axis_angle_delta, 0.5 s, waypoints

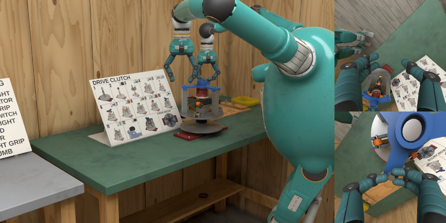R 448 -173 225, -1 -1 -100, 89 46 -2, 7, tips 0 -13 129, 12 11 131, -12 11 131. L 408 239 316, 1 0 -100, 95 33 1, 50, tips 0 34 145, 12 -33 147, -12 -33 146. Base. Camera -166 1655 604, 39 -88 -26, -91 -41 -1

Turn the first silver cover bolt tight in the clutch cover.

right position: 0.0 0.3 0.0; rotation: -0.01 -0.02 -1.00 65.3; gripper: 0.0; thumb: 0.0 0.7 -0.4; index: 0.0 -0.6 -0.3; middle: 0.0 -0.6 -0.4
left position: 0.0 0.0 0.0; gripper: 5.0; thumb: 0.0 0.0 0.0; index: 0.0 0.0 0.0; middle: 0.0 0.0 0.0
base: 0.0 0.0 0.0
